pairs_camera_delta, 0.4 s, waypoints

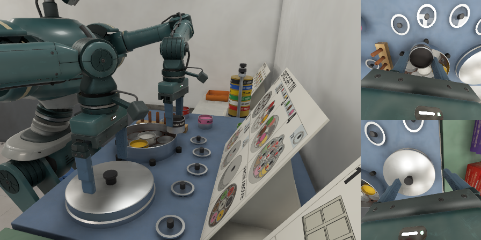R -142 93 462, -1 93 36, -26 35 -90, 110. L -18 -3 734, 1 93 36, -43 33 -84, 56. Base. Camera 365, 0 -93 -36

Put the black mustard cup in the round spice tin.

R: position x=+0 y=+0 z=+0 | L: position x=-49 y=+18 z=-32 rotation rx=-0.2 ry=+0.0 rz=+0.3 grip=-10 | base forward=+0 left=+0 turn_left=+0.0
